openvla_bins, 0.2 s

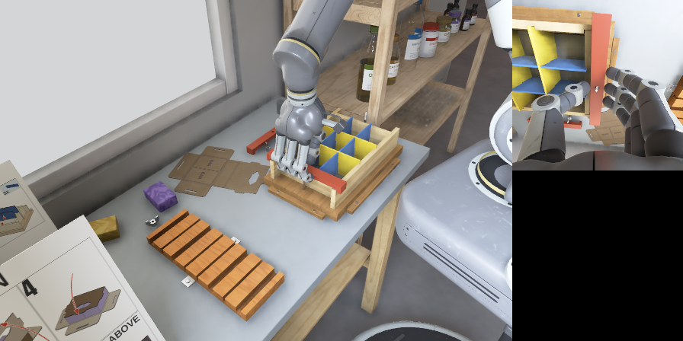R 112 -17 916, 10 74 66, -64 56 -53, 25, tips 0 -26 176, 30 22 178, 0 22 178, -30 22 178. Camera 675, -6 -78 -62

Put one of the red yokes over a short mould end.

127 120 122 128 128 128 53 128 127 128 128 130 128 128 130 128 128 130 128
